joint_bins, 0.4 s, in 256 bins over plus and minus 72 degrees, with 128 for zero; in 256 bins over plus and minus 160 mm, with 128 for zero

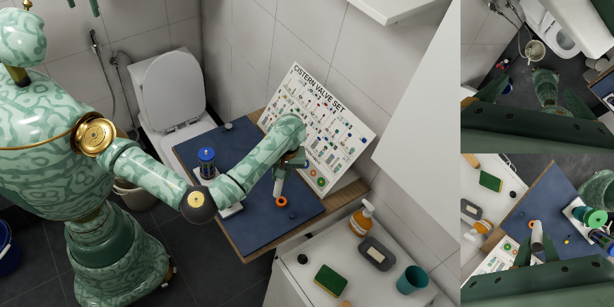R joints 117 101 -98 85 -144 131 89, 282 -658 226, 1 -1 -100, -47 88 -1, 23. L joints 134 38 -112 84 162 -122 84, 478 246 392, 0 0 -100, 0 -100 0, 110. Torso joints 419. Base. Camera -319 -826 1115, 53 30 -79, 50 -87 1

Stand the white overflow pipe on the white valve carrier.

101 134 161 163 137 139 124 42 128 128 128 128 128 128 128 255 128 128 128 128
